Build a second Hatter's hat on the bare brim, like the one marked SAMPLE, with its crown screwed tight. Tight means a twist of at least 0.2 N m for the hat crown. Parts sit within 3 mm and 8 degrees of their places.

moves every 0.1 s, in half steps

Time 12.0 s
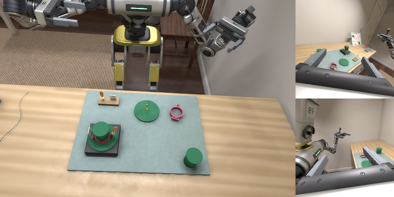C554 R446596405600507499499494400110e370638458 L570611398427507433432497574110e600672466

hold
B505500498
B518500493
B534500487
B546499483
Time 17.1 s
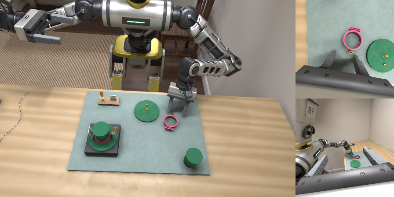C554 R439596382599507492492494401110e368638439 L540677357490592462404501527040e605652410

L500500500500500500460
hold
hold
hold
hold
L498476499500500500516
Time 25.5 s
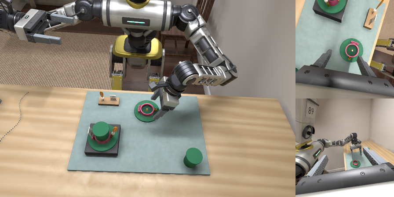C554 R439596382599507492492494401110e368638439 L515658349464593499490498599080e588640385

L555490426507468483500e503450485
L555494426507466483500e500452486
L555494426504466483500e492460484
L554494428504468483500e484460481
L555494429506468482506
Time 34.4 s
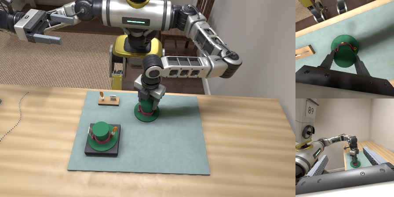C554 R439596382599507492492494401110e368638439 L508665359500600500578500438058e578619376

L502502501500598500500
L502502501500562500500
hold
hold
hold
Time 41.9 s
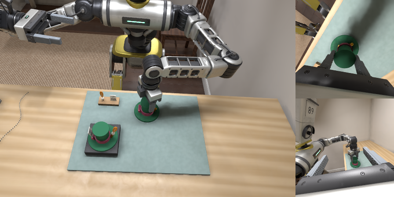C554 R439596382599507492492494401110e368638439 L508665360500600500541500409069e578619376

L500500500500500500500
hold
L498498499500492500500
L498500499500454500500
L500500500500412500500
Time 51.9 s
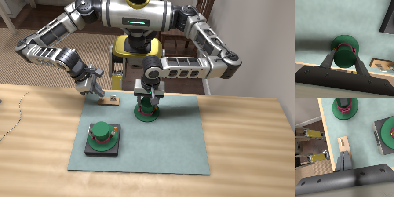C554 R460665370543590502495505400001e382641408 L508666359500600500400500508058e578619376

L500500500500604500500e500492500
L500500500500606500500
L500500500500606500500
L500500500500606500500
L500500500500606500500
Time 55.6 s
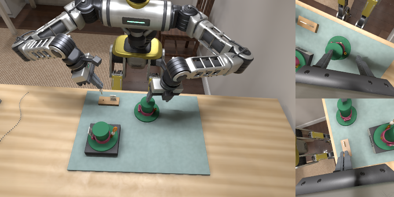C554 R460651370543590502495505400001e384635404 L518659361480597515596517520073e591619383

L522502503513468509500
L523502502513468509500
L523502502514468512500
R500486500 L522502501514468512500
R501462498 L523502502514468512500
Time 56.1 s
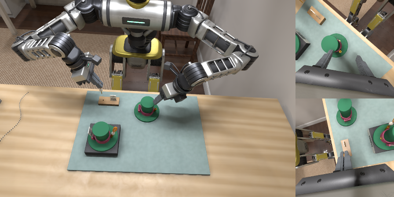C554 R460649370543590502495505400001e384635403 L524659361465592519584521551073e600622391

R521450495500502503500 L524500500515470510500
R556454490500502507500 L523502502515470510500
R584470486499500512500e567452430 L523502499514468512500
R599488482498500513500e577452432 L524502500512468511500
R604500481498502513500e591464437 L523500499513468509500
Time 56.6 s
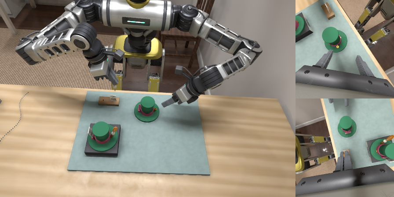C554 R476641367536593502494504400001e398625388 L530659362452586518565521573073e609624400

R606504482499502512500 L523502499515468510500
R604504481499500512500 L523502499514468512500
R605502479496500512500 L524500500514468512500
R607502480496500512500 L524500500514468512500
R607502480499502512500 L523502499515468510500
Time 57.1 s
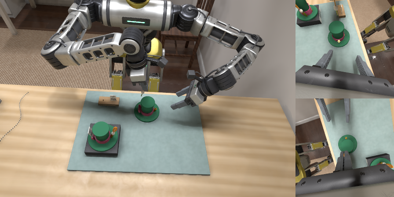C554 R507641362523597500494502400001e427617377 L537660361437577511535515593073e615624410

R603508480499502512500 L524502497515468510500
R597518481496500512500 L524502497512470511500
R569536485497500508500 L524500497512470511500
R526558494498500503500 L524500497513470509500
R494564498 L521500498513472509500
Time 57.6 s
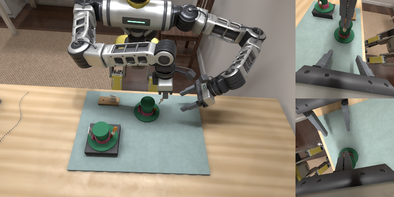C554 R524651358514599499493500400001e449614377 L543660361428570501506505600073e620622421

R487550498 L517500497510476510500
R493532500 L513500499505484506500
R496516499 L507502500503492502500
R497506500
hold
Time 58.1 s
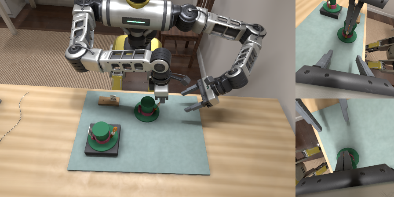C554 R522657358515599499493500400001e446619376 L545660360426567496495501600073e621621425

L500500500500500500500
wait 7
R500502500
R498506499
R497510500
R497510500
R497510500
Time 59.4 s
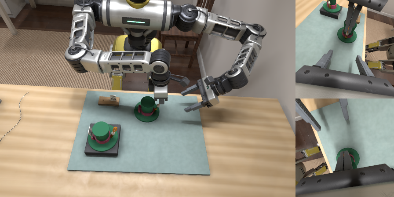C554 R522658358515599499493500400001e445620376 L545660360426567496495501600073e621621425

R497508500
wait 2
R500500500
hold
R500502500
R496508502502496501500
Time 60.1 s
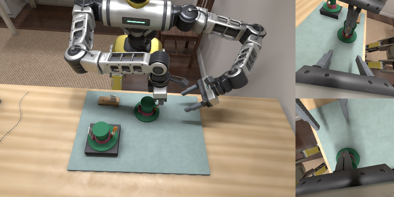C554 R522660358515599499493500400001e445621376 L545660360426567496495501600073e621621425

R493514503502494501500
R496512502500496500500
R499506502500498500521
R500502500500500500500
hold
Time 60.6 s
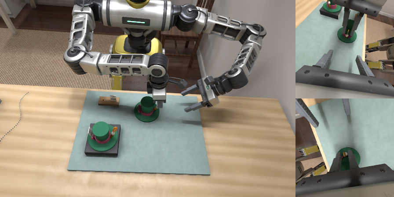C554 R521662359515599500496500400022e444622376 L545660360426567496495501600073e621621425

hold
R500496500
R506476499
R510456500500502500500
R499454504498512499505
R483468507495524497504
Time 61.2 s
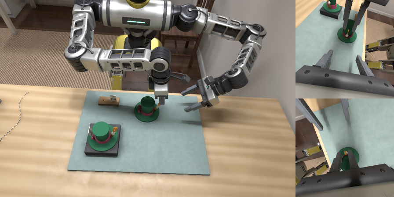C554 R522655359515599499492500400023e445618376 L545660360426567496495501600073e621621425

R467484509493532495500
R461496509495536494500
R459502510496538495500
R457504509495538497504e459514503
R456504510495536497500
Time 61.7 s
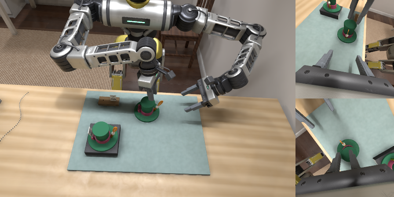C554 R511653361517598488460496408030e433619376 L545660360426567496495500600073e621620425

R456504510495536497500
R457504509495538497500
R459504510495538497505
R456504510493536495500
R456504510493536495500
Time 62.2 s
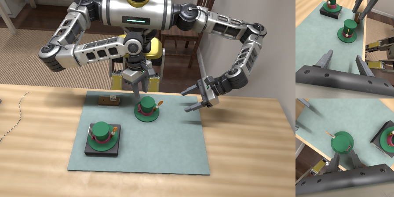C554 R500654364516596477431494428035e422621378 L545660360426567496495500600073e621620425

R456502510496536495500
R456502510496538495504
R456502510495538497500e461482509
R456504510495536497500e463472511
R456502510495536497500
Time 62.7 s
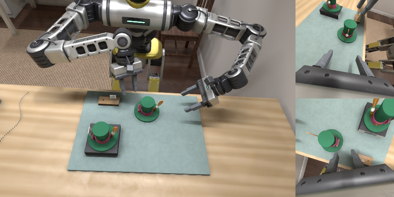C554 R488655367510594467410495456039e412619381 L545660360426567496495500600073e621621425

R455502512495536497504e472488512
R455504512495538497500e469480512
R456506510495538497500e468470514
R456512510495536497500e472480515
R460516508495532497503 Le501494498
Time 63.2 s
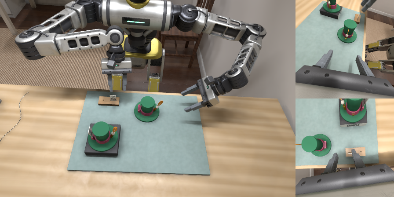C554 R476656370501592460401497489043e403614385 L545660360426567496495501600073e621621425

R470522504497524498500
R482524502498514499500
R490520500498508499500
R496510499
hold
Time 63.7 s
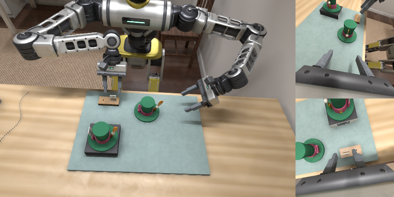C554 R471661371498591458400499503046e400617386 L545660360426567496495500600073e621620425

hold
hold
R501518498
R502534494
R500540493501498498500
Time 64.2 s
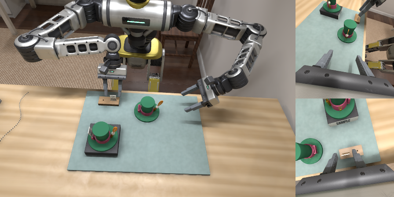C554 R471666370498591459400499502046e400619386 L545660360426567496495501600073e621620425

R499534494
R498520499
hold
hold
R500500500500500500460
R500500500500500500460
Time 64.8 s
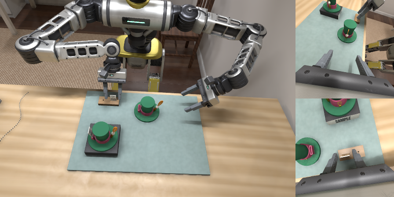C554 R471670369499591459400499502046e399622387 L545660360426567496495501600073e621620425

R500500500500500500460
R500500500500500500475
hold
hold
R503478500
R503456500500504500500
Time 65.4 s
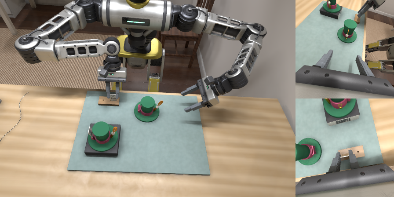C554 R471667369498591459400499502025e400621387 L545660360426567496495500600073e621620425

R507454497502516497500
R512468494503528495500e523472485
R514482490503534495500e530466485 Le502496501
R516490492503534495500e530476485
R515496493506534495500e529478486 Le500508500
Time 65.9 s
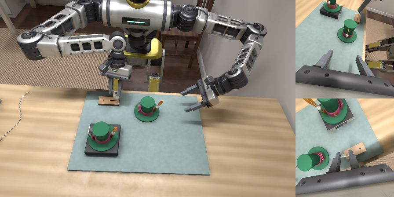C554 R474660368493592462403503526025e406614383 L545660360426567496495501600073e621620425

R516496492506536495500e525472489
R516498492505536493500e524480490
R516498494505534493500e527478492
R516498494503534495500e527476492
R516498492503536495500e527484492
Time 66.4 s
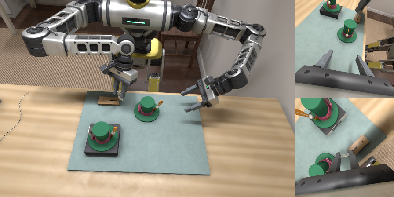C554 R478660366486595470417506556025e413607381 L545660360426567496495500600073e621621425

R516498492505536493500
R516498494506534495500
R516496494506534495500
R517498493505536493500e522486496
R517498493503536495500e521476498
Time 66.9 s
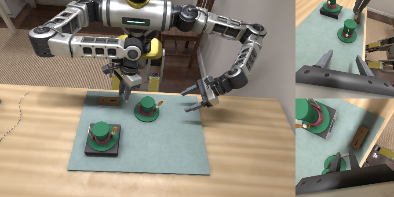C554 R483659364483597481444506582025e420606379 L545660360426567496495500600073e621621425

R517496493503534495500e524482497
R517498493505534493500
R517498493505536493500
R519498494506536495500
R519498494506534495500
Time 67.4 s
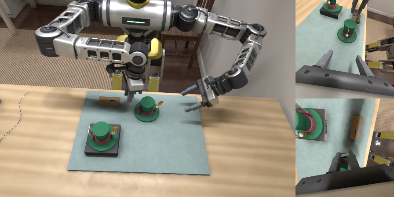C554 R488658362483598492474504596025e425604378 L545660360426567496495501600073e621621425

R517498493503534495500
R519500494503536495500e518494498
R522504493505534493500e520486499
R523510495503528495500e520488499
R521516495502518497500e520490499
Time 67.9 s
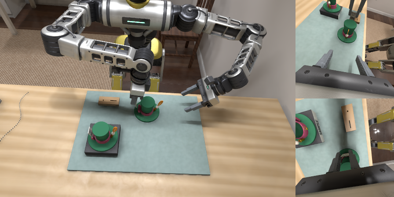C554 R493660360486599500503501600025e430603377 L545660360426567496495501600073e621620425

R518520498501510498500e519474504
R511514498e514474505
R506506499
hold
hold
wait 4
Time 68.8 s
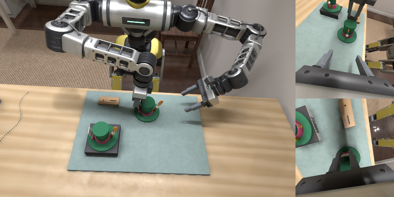C554 R496662360487599501506500600025e434599378 L545660360426567496495501600073e621621425

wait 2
R500502500
R499504502502500501500
R499508502
R502510501
R503510500
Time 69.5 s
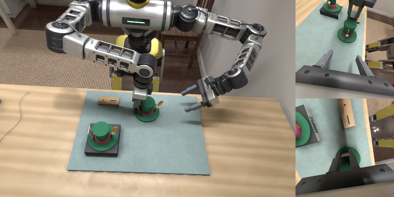C554 R496664360486599501506499600025e434600378 L545660360426567496495501600073e621621425

R503508500
hold
hold
R500500500
hold
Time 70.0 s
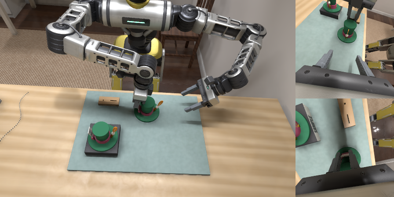C554 R496665360486599501506500600025e434601378 L545660360426567496495501600073e621621425

R500502500500498500500
R503508500
R504512498500496500500
R503510500
R500504500498498499519
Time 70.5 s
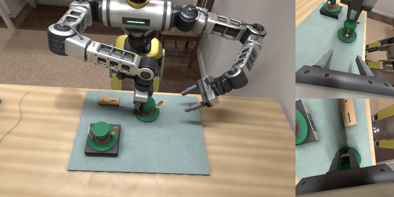C554 R496667360486599501504499600025e435602377 L545660360426567496495501600073e621621425

hold
hold
hold
hold
hold
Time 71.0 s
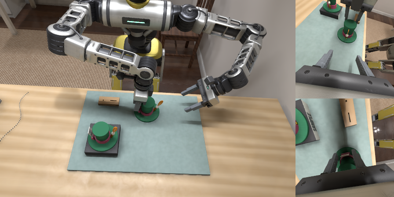C554 R496667360486599500503500600044e435602377 L545660360426567496495501600073e621621425

R500496500
R496478499
R487456501500498500510
R467444509500488500500
R450442516500478500511
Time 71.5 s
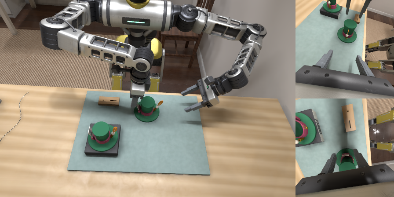C554 R491657361487599499497500600065e431597379 L545660360426567496495501600073e621621425

R443446518500470500500
R445454520502468501505
R457466516502474501500
R471478509502482501500
R485488504
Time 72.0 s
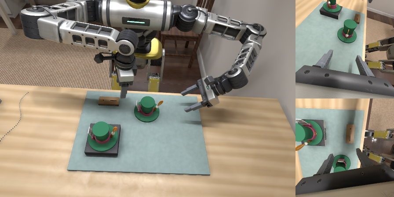C554 R480647365487599497475500597070e417592383 L545660360426567496495501600073e621621425

R493496503500496500500
hold
R500500500
R500500500
hold
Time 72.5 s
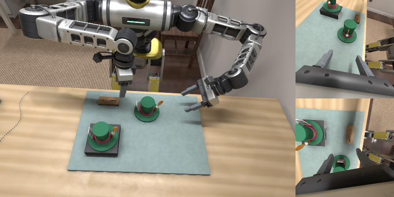C554 R480647365487599497474500596070e416592383 L545660360426567496495501600073e621621425

hold
hold
hold
hold
hold
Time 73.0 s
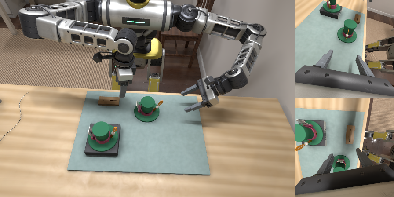C554 R480647365487599497474500596070e416592383 L545660360426567496495501600073e621621425

done
